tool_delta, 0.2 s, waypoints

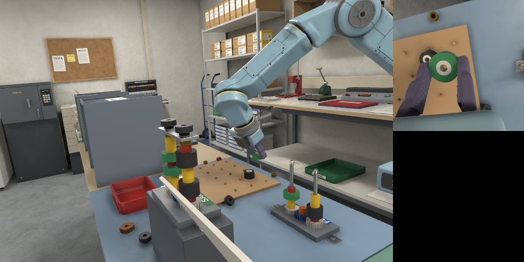R 167 239 714, 44 87 22, 45 0 -90, 34. Camera 344, -2 22 98, 100 8 0

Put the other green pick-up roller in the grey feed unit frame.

R490554471500500500466
